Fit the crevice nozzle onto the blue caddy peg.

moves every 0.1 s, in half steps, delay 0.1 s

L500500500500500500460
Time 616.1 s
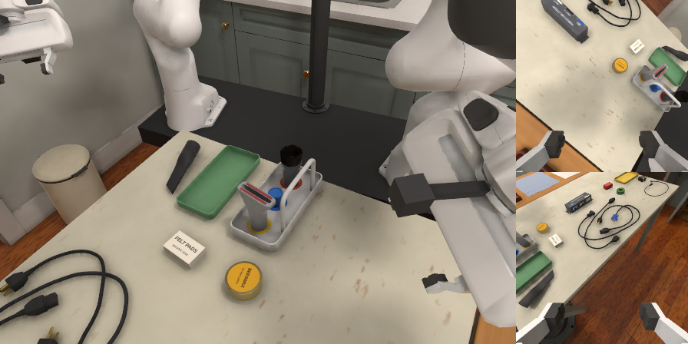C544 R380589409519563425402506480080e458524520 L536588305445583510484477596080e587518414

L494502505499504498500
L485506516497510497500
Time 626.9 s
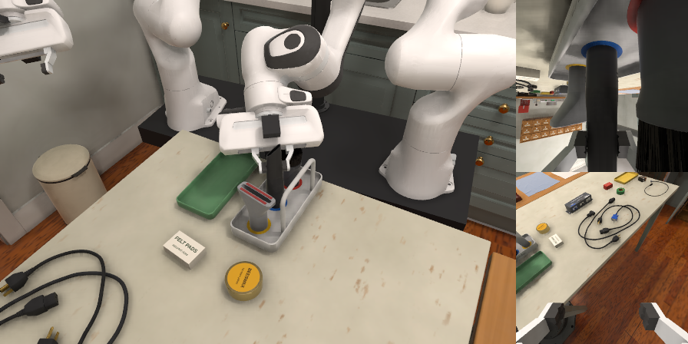C544 R380589409519563425402506480080e458524520 L500626375507552415600500508029e580535470

Le500504506
hold
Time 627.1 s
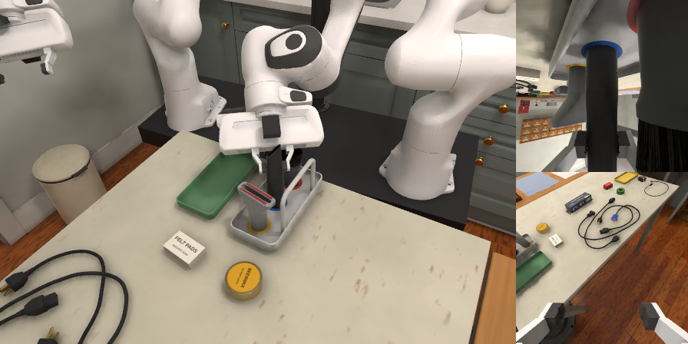C544 R380589409519563425402506480080e458524520 L500626375506553415600500507029e580536471

hold
L498502501500500500519
hold
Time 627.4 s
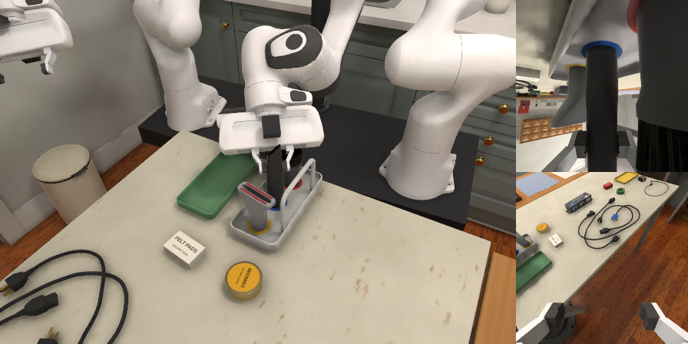C544 R380589409519563425402506480080e458524520 L500626375506553415600500507029e580536471

hold
hold
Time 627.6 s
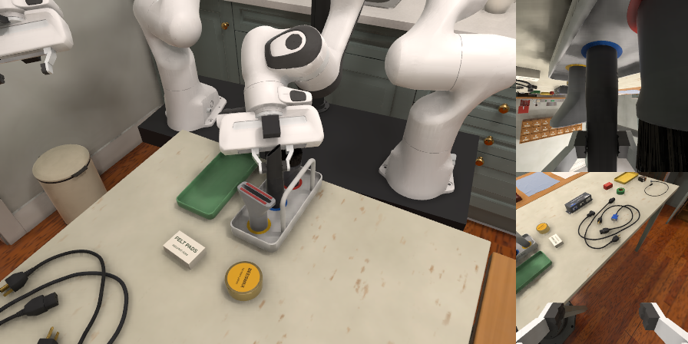C544 R380589409519563425402506480080e458524520 L500626375507553415600500508029e580536471

L500500500
hold
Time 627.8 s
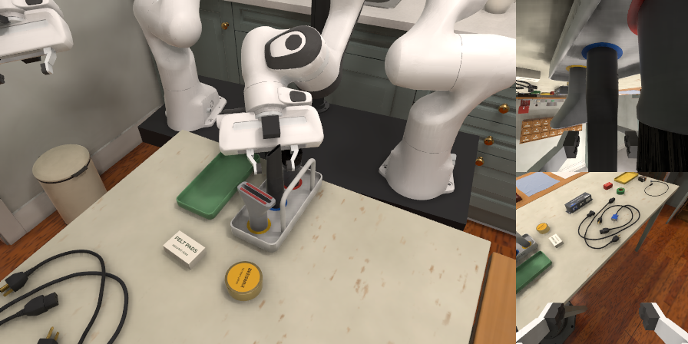C544 R380589409519563425402506480080e458524520 L500626375506553415600500507048e580536471

L500496506
L499492514e515504508
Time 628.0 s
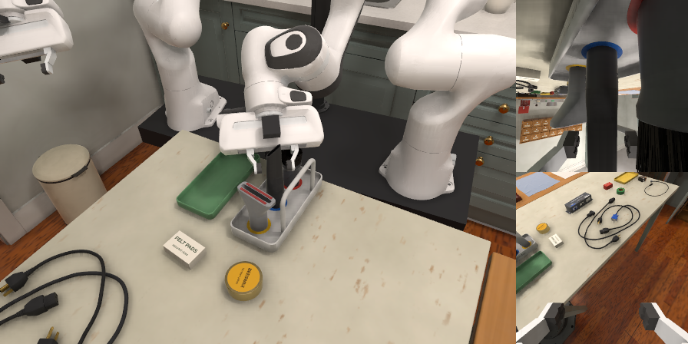C544 R380589409519563425402506480080e458524520 L500626375506553415600500508048e580536471

L499478530e533512519
L497462548e552522532
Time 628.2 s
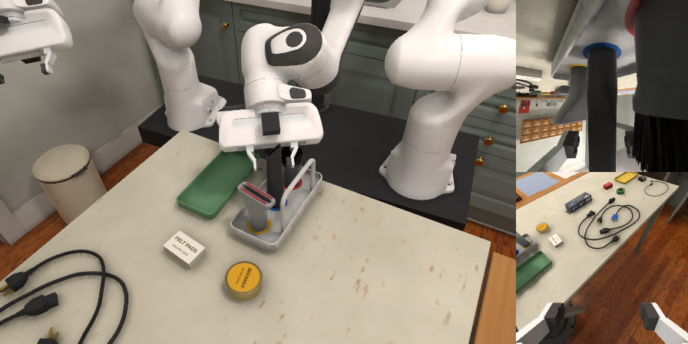C544 R380589409519563425402506480080e458524520 L500625377506553415600500507048e581536472

L494448561500500500532e565532539
L494434566e571532533
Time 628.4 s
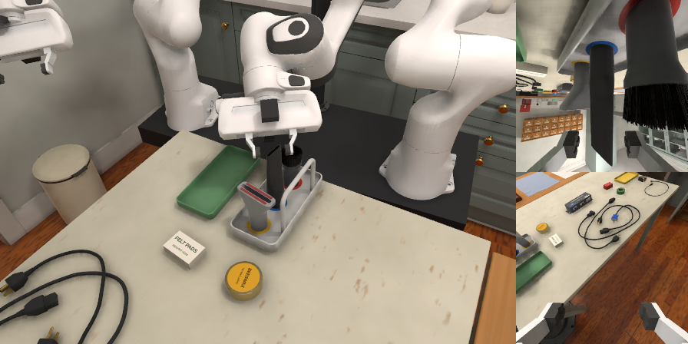C544 R380589409519563425402506480080e458524520 L499620383506553415600500507048e587538475

L496428562e567520516
L496430551
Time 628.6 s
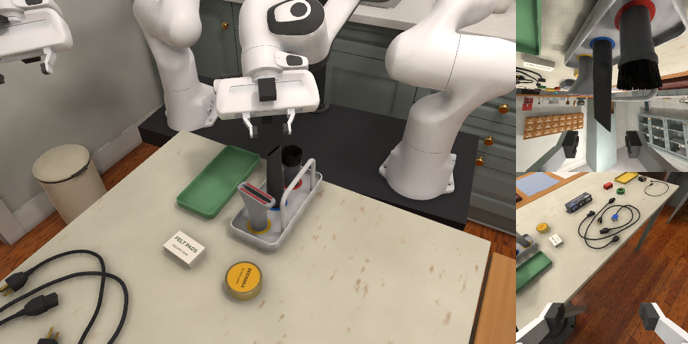C544 R380589409519563425402506480080e458524520 L499612390506553415600500507061e595542479

L496442535
L498460523
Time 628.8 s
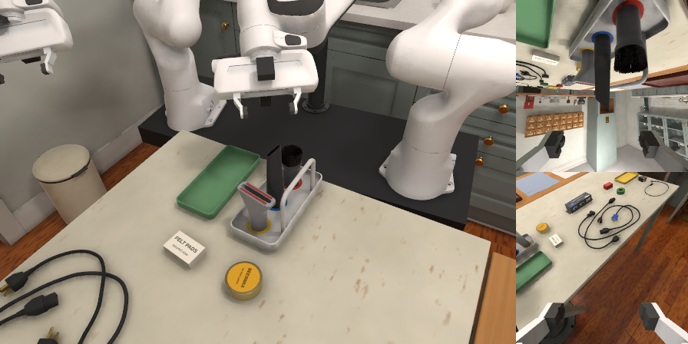C544 R380589409519563425402506480080e458524520 L498605395506553416600500507080e602543479

L499478511
hold
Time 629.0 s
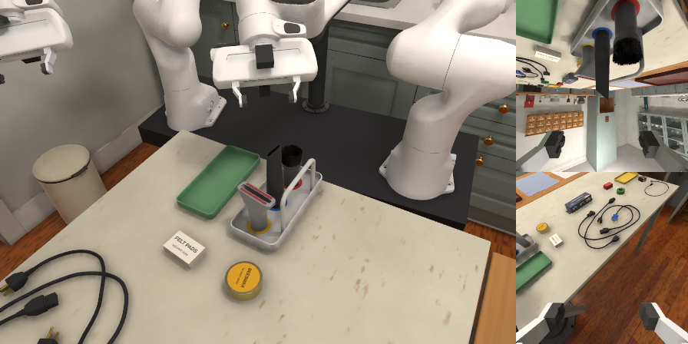C544 R380589409519563425402506480080e458524520 L498602397506553416600500507080e604543479

L500498500
hold
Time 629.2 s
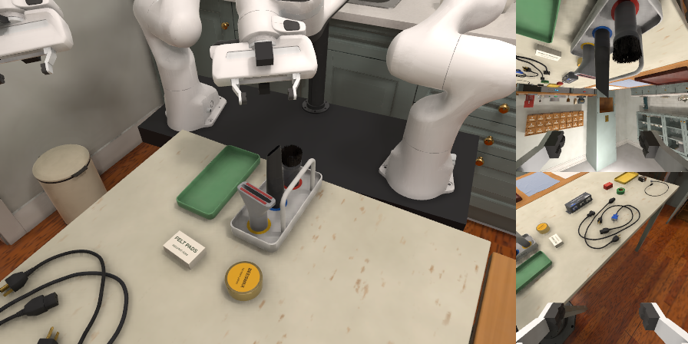C544 R380589409519563425402506480080e458524520 L498601398506553415600500507080e605543479

hold
hold
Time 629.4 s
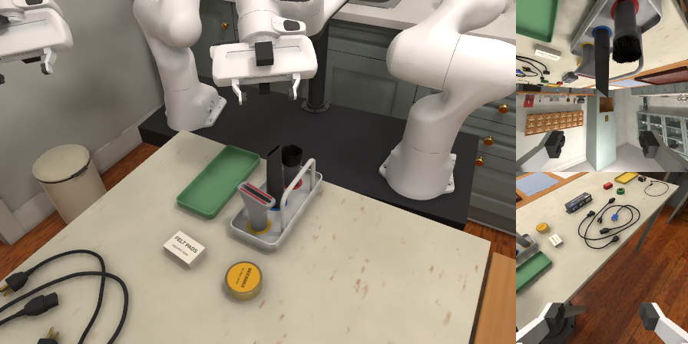C544 R380589409519563425402506480080e458524520 L498601398506553415600500507080e605543479

hold
hold
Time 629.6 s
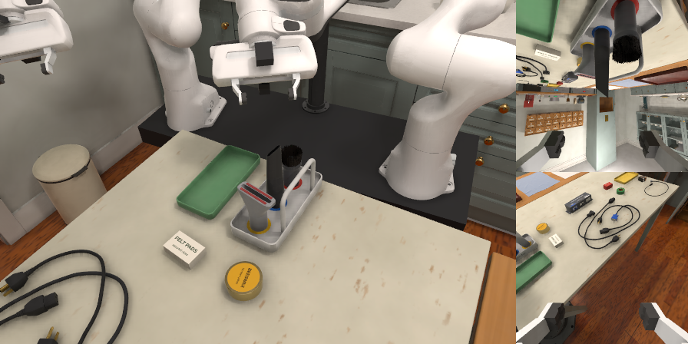C544 R380589409519563425402506480080e458524520 L498601398506553415600500507080e605544479

hold
hold
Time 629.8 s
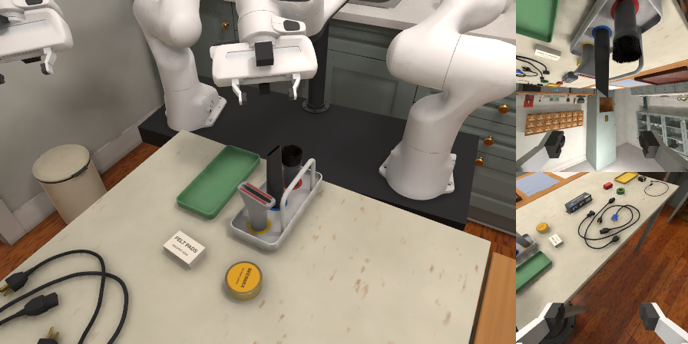C544 R380589409519563425402506480080e458524520 L498601398506553415600500507080e605544479

done
